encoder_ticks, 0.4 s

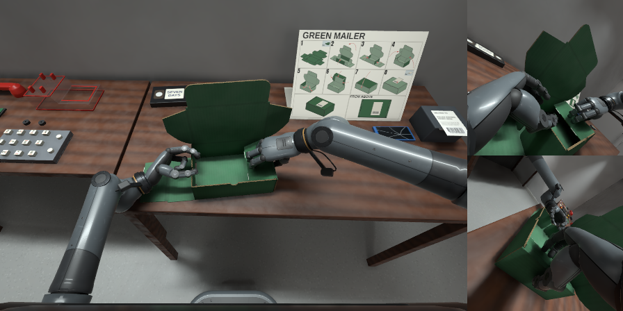R joints 36 62 -56 112 97 -38 -63, 504 -91 64, 24 21 -95, -8 98 20, 53, tips 17 12 124, 27 82 124, 6 80 125, -13 40 67. L joints -9 16 0 99 106 -54 -12, 491 115 82, -1 -99 -12, -98 3 -18, 35, tips 21 -22 124, 26 -72 125, 6 -73 125, -13 -41 65. Torso joints 674. Base. Head 0 54. Camera 120 0 639, 58 0 -81, 0 -100 0
2456,2755,1412,3319,3156,1615,1330,53,17,12,124,27,82,124,6,80,125,-13,40,67,1949,2228,2051,3175,3257,1428,1907,35,21,-22,124,26,-72,125,6,-73,125,-13,-41,65,674,0,0,2048,2048,2667

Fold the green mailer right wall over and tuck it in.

2453,2770,1344,3380,2901,1682,1478,49,17,13,124,27,81,125,6,74,125,-13,40,67,1952,2228,2050,3163,3255,1427,1908,35,17,-21,124,26,-72,125,6,-71,124,-13,-41,65,673,0,0,2048,2047,2667
